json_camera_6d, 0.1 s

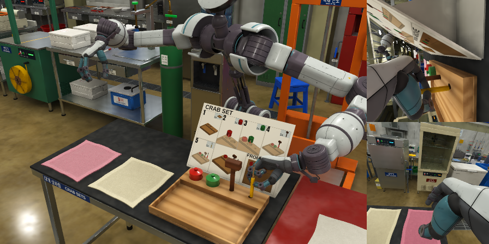R -395 -210 1549, 21 98 7, -77 21 -60, 58, tips 21 19 153, 30 97 155, 5 98 155. L 254 231 1270, -77 64 -7, 46 46 -76, 0, tips 24 -43 133, 27 -71 135, 9 -55 82. Base. Camera 1695, -1 -90 -45
{"right": {"position": [-0.395, -0.210, 1.549], "rotation": [0.602, -0.070, -0.796, -0.772, 0.206, -0.602], "gripper": 0.058, "thumb": [0.021, 0.019, 0.153], "index": [0.030, 0.097, 0.155], "middle": [0.005, 0.098, 0.155]}, "left": {"position": [0.254, 0.231, 1.270], "rotation": [0.448, 0.615, 0.649, 0.460, 0.464, -0.758], "gripper": 0.000, "thumb": [0.024, -0.043, 0.133], "index": [0.027, -0.071, 0.135], "middle": [0.009, -0.055, 0.082]}, "base": [0.000, 0.000, 0.000]}

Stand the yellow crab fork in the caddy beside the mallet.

{"right": {"position": [-0.395, -0.210, 1.549], "rotation": [0.602, -0.070, -0.796, -0.772, 0.206, -0.602], "gripper": 0.058, "thumb": [0.021, 0.019, 0.154], "index": [0.030, 0.097, 0.155], "middle": [0.005, 0.098, 0.155]}, "left": {"position": [0.253, 0.233, 1.274], "rotation": [0.441, 0.613, 0.656, 0.459, 0.474, -0.751], "gripper": 0.000, "thumb": [0.025, -0.046, 0.132], "index": [0.027, -0.067, 0.134], "middle": [0.009, -0.055, 0.082]}, "base": [0.000, 0.000, 0.000]}
